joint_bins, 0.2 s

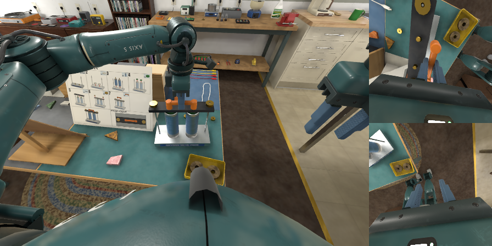R joints 117 67 -88 130 -65 103 75, 310 -250 1157, 1 -1 -100, -15 -99 1, 44. L joints 92 22 -87 89 -88 94 -16, 476 56 1050, 0 1 -100, -99 -11 0, 13. Torso joints 451. Base. Head 6 49. Camera 107 8 1376, 66 7 -75, 10 -99 0

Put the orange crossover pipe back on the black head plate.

128 128 128 128 128 128 128 101 127 124 127 114 127 127 118 0 128 128 128 128 128 128
